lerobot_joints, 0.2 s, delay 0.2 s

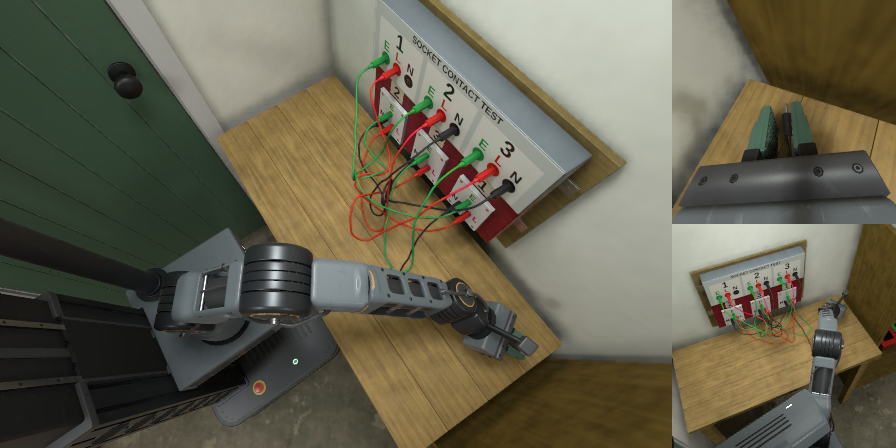R joints 35 41 89 -105 25 -59, 557 -438 808, 40 -77 -50, -89 -46 0, 19. Torso joints 315. Base. Camera 294 -270 1541, 15 33 -93, 82 -56 -7
{"j1.pos": 34.9, "j2.pos": 41.1, "j3.pos": 88.9, "j4.pos": -105.0, "j5.pos": 24.6, "j6.pos": -58.8, "grip.pos": 20, "t1.pos": 314.8, "forward.pos": 0.0, "left.pos": 0.0, "turn_left.pos": 0.0}

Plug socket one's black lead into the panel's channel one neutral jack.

{"j1.pos": 34.7, "j2.pos": 44.6, "j3.pos": 88.0, "j4.pos": -109.2, "j5.pos": 26.0, "j6.pos": -53.5, "grip.pos": 23, "t1.pos": 314.9, "forward.pos": 0.1, "left.pos": 0.0, "turn_left.pos": 0.0}
